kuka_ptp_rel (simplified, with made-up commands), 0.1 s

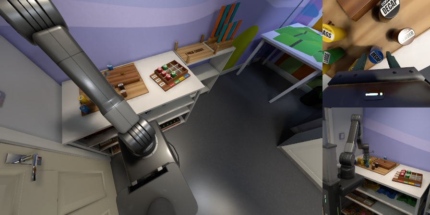R joints -22 46 102 -10 29 64, 504 92 63, 8 -6 -99, -55 -84 0, 58. Torso joints 534. Base. Camera -108 -29 720, 46 -23 -86, -44 -90 0

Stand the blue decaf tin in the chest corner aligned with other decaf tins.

PTP_REL {A1 -0.18, A2 -0.05, A3 0.41, A4 -0.98, A5 -0.53, A6 1.07}
GRIP(18.2)
